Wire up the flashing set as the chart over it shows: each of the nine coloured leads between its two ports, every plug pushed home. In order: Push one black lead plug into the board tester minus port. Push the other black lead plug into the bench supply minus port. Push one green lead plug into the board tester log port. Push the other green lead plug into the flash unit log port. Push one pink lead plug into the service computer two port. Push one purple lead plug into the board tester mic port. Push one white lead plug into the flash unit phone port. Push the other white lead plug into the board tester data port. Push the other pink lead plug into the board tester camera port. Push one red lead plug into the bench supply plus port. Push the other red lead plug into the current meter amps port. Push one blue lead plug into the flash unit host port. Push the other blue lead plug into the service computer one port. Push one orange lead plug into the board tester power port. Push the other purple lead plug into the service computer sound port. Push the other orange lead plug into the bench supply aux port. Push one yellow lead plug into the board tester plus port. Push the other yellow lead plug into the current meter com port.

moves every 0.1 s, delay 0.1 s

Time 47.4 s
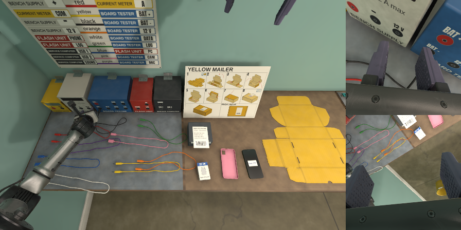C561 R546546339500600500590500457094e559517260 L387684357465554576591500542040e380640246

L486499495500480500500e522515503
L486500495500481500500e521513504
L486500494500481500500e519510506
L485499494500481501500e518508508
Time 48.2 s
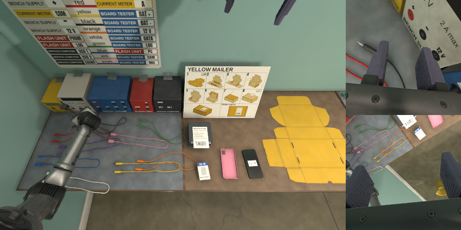C561 R546546339500600500590500457094e559517260 L375684352429554546555501584040e396649251

L487501494500481500500
L488503494500481501500
L488504494500481501500
L488505493500481500500
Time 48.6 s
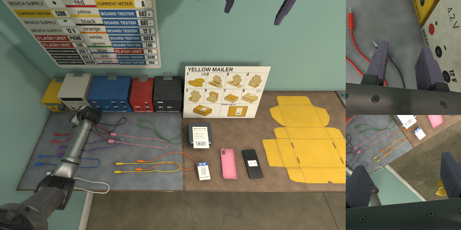C561 R546546339500600500590500457094e559517260 L370684350419554525530501596040e402650257

L488506493500481500500
L489507494500481500500
L490508494500481500500
L491508494500483500500
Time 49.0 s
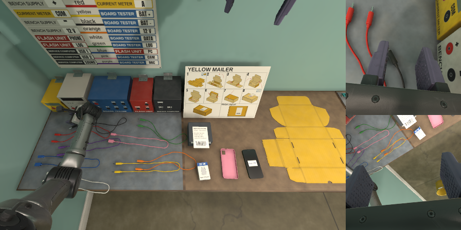C561 R546546339500600500590500457094e559517260 L364687346416554498498500600040e408648268

L493508495500485500500
L495506496500490500500
hold
L500501499500499500500
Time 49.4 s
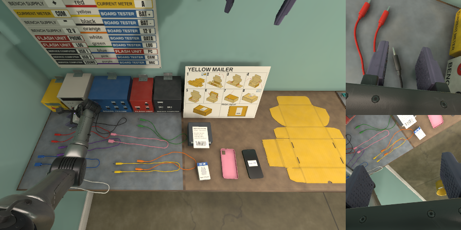C561 R546546339500600500590500457094e559517260 L361690345417553483481500598040e410646274

hold
hold
hold
L499506500500500500488
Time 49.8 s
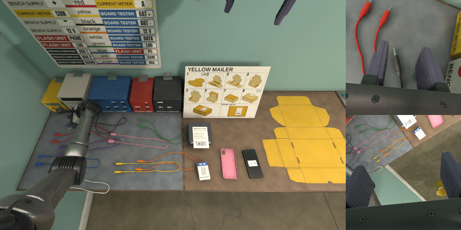C561 R546546339500600500590500457094e559517260 L361690345417553483480500598040e410646274

L499512500
L499517500500501501500
L500518500
L500516500
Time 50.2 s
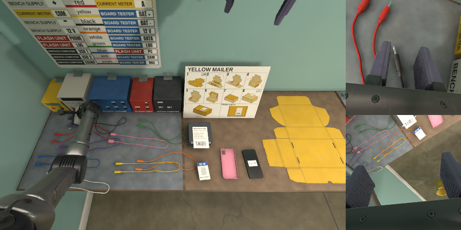C561 R546546339500600500590500457094e559517260 L361695344417553483480500598030e410645275

L500511500
L500506500
hold
hold
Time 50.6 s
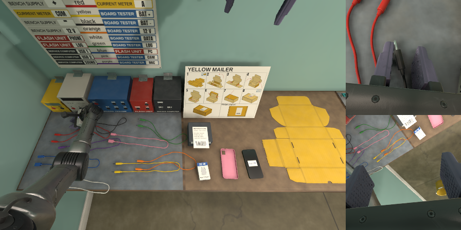C561 R546546339500600500590500457094e559517260 L361700344417553483480500598028e412644277

L500500501500500500472
L500500500
hold
hold
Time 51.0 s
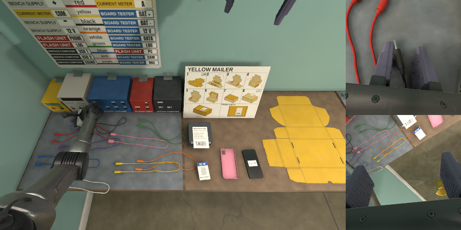C561 R546546339500600500590500457094e559517260 L361700345417553483480500598028e412644278

hold
hold
hold
hold
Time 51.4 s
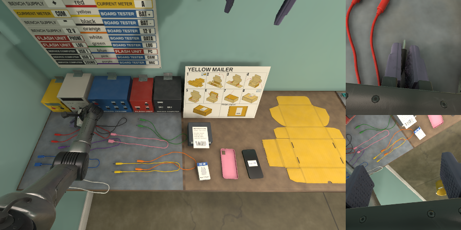C561 R546546339500600500590500457094e559517260 L361700344417553483480500598010e412644278

hold
hold
L500492500500501500500
L500484501500503500500
L499478502500509500500
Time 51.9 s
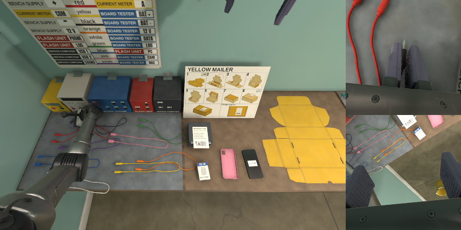C561 R546546339500600500590500457094e559517260 L361698345416553484481500598010e411645277

L500475502500514500500
L500478502500518500500e486509469
L501483503500519500500
L501488504500519500500
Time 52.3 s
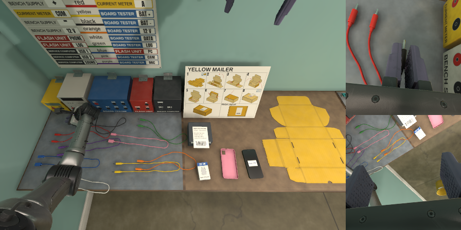C561 R546546339500600500590500457094e559517260 L361688346415553502503500600010e406648266

L501490504500519500500
L501492503500519500500
L502494503501519500500
L503497503501519500500
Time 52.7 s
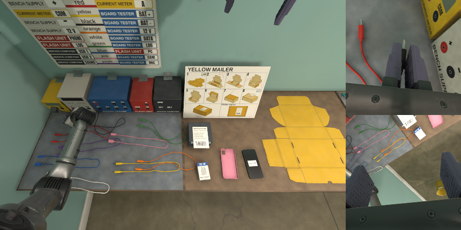C561 R546546339500600500590500457094e559517260 L362684347419553525530500595010e399649256

L503499504500519500500
L503500503500518500500
L503500503500518500500
L503501503500519500500
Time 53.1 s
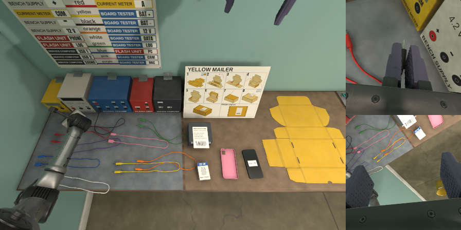C561 R546546339500600500590500457094e559517260 L363684348429553546554500584010e391647247

L503501503500519500500
L504500503500519500500
L504500502500519500500
L504500502500519500500e480485490
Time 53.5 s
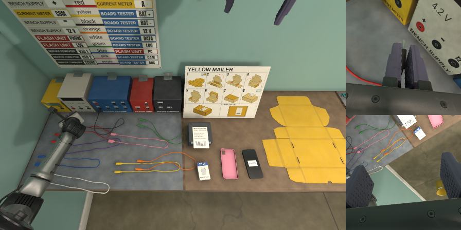C561 R546546339500600500590500457094e559517260 L365684350444553564575500566010e382642242

L504501502500519500500e480484492
L504501502500519500500e479482495
L504500502500519500500e478480497
L504500501500519499500
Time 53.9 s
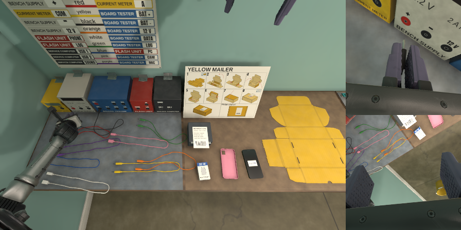C561 R546546339500600500590500457094e559517260 L367684351467553578592500539010e371633238

L504501501500519499500
L504502502500519500500
L505504504500518500500
L504510509500516500500
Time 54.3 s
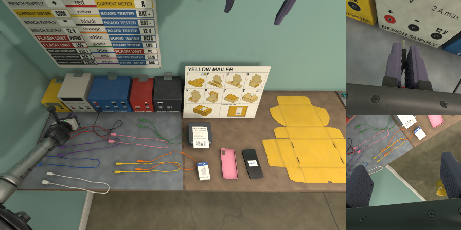C561 R546546339500600500590500457094e559517260 L369685351486553584599500516010e365626239

L503516514500513500500
L502513517500508500500
L501506516
L500501510
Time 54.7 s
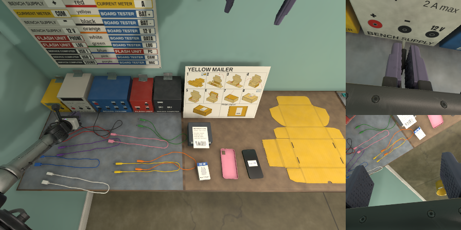C561 R546546339500600500590500457094e559517260 L370690357500552585600500500010e364624247

hold
hold
hold
hold
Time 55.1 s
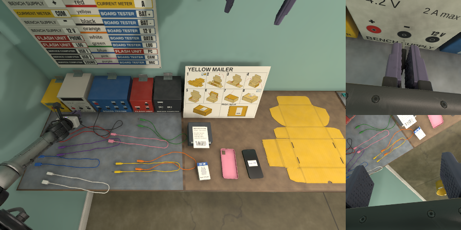C561 R546546339500600500590500457094e559517260 L370690359500553585600500500010e365623250

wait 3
L500499503
L500499506
L499499508
L500499508
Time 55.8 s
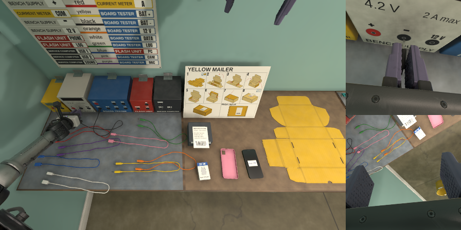C561 R546546339500600500590500457094e559517260 L370690360500553585600500500010e365623251

L500498509
L500497510
L500496513500501500500
L500495515
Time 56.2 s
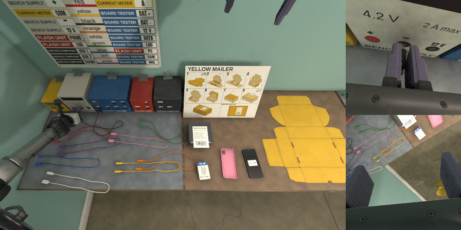C561 R546546339500600500590500457094e559517260 L370690363500553585600500500010e365622254

L500494515
L500494517
L500493517
L500493513
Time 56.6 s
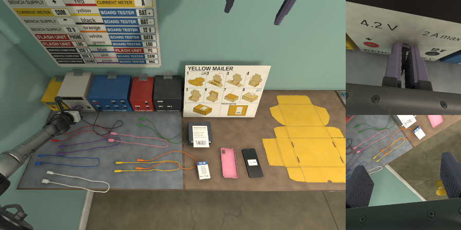C561 R546546339500600500590500457094e559517260 L370690366500555584600500500010e365620259

L500495509
L500497505
L500498501
L500500498
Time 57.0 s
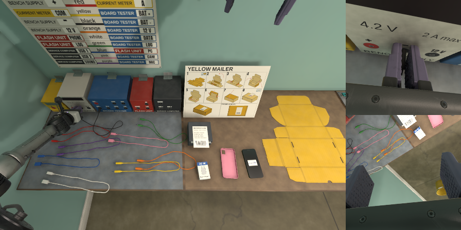C561 R546546339500600500590500457094e559517260 L370690365500554584600500500010e365621258

hold
L501500498
hold
hold
L500500498500500500512
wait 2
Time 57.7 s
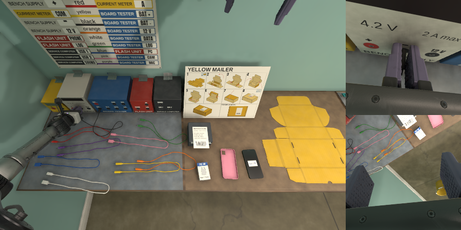C561 R546546339500600500590500457094e559517260 L370690365500553585600500500010e366623256

hold
L500500498
hold
L500497498
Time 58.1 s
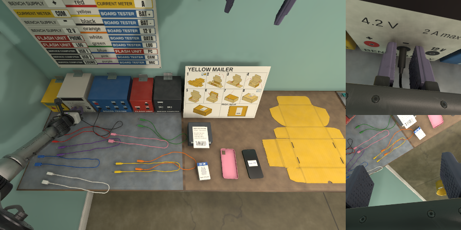C561 R546546339500600500590500457094e559517260 L370690364500553585600500500022e366622256

L501491494
L507482490500497500500
L518473488500491500500e493498480
L529470489500486500500e501507480
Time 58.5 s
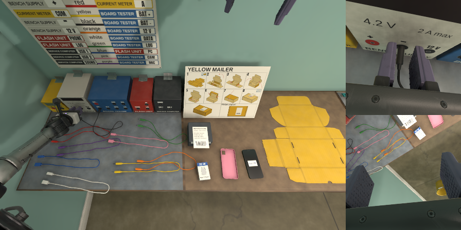C561 R546546339500600500590500457094e559517260 L371686362499553585600500501022e363620253

L537473491500483500500e510517487
L540479494500482500519e520527494
L541485494500481500500e529534499
L541491494500481500500e537537503
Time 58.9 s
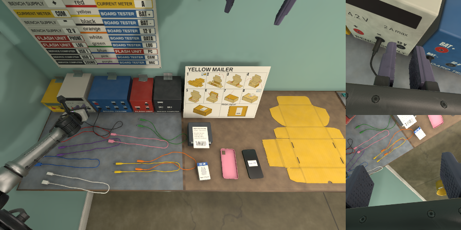C561 R546546339500600500590500457094e559517260 L387674358477553581596500527022e370630247

L542497494500481500500e544538506
L542500494500481500500e548536508
L542502493500481500500e551533510
L542502492500481500500
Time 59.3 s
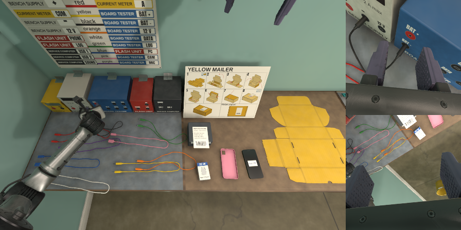C561 R546546339500600500590500457094e559517260 L402672355458553573587500550041e384642249

L542502492500481500500
L542503493500481500500
L542505493500482500500
L542507492500482500500
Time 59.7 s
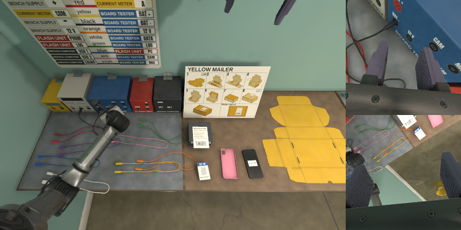C561 R546546339500600500590500457094e559517260 L420673352439553559570500572041e406652255

L541510492500481500500
L540514492500481500500
L540518492500481500500
L540522492500482500500
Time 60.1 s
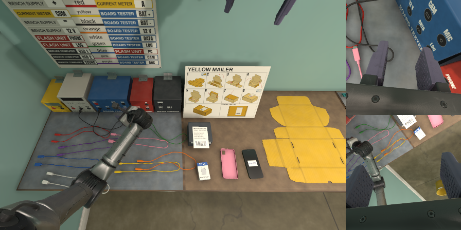C561 R546546339500600500590500457094e559517260 L437677349426553540548500588041e429656261

L539525492500482500500
L532524493500485500500
L522518495500489500500
L512511497500494500500
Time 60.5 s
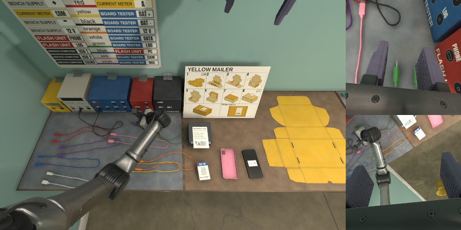C561 R546546339500600500590500457094e559517260 L453687346418553521524500597041e449653267

hold
L501501500499499499500
hold
L500500500500500500500
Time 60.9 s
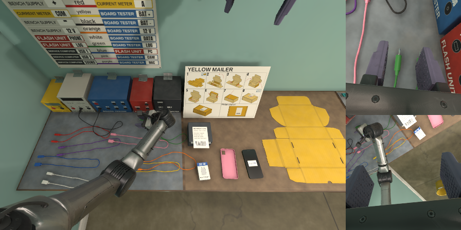C561 R546546339500600500590500457094e559517260 L456690345417553515518500598041e454651269

L500504500500501500481
L499510500
L499515500500500500500
L499518500
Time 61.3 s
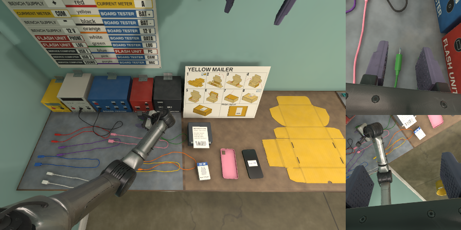C561 R546546339500600500590500457094e559517260 L456693345417553516518500598038e454651269

L499518499
L500515499
L500509500
L500504501
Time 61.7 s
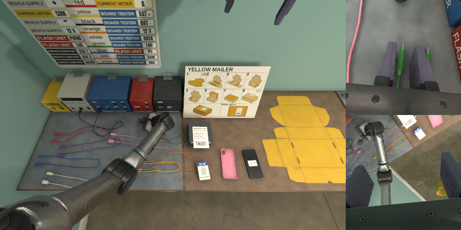C561 R546546339500600500590500457094e559517260 L456699345417553515518500598022e455651270

L500501500
hold
L500500499500500500478
hold
L500500500
hold
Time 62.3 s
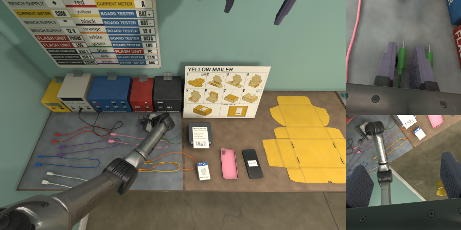C561 R546546339500600500590500457094e559517260 L456700345417553516518500598022e455650270

hold
hold
hold
hold
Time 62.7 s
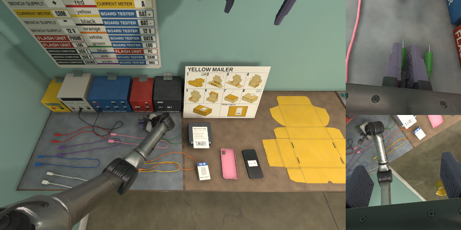C561 R546546339500600500590500457094e559517260 L456700345417553516518500598009e455650270

hold
hold
L499492500500501500500
L498483501500503500500
L495475502500508500500
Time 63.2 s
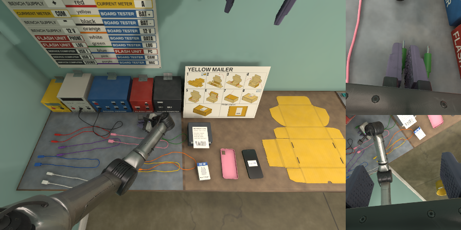C561 R546546339500600500590500457094e559517260 L456698345417553516519500598009e455651270

L492472504500514500500
L490476503500518500500
L489482504500520501500
L489487504500520501500
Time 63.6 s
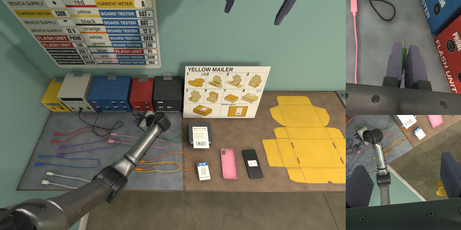C561 R546546339500600500590500457094e559517260 L453687346423554533539500592009e445655264

L489491505500519500500
L489495505500519500500
L489498505500520500500
L488499504500520500500
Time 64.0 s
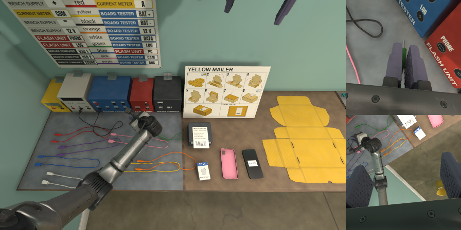C561 R546546339500600500590500457094e559517260 L448684348435553554564500577009e431656258

L488500503500520500500
L488501504500519500500e465496489
L489501504500519500500
L489500503500519499500
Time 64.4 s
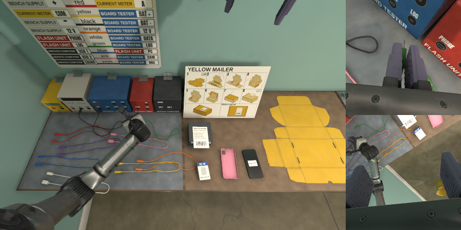C561 R546546339500600500590500457094e559517260 L443684350453553570583500556009e416655254

L489500503500520499500
L488500503500520500500
L489500503500520500500
L490501503500519500500
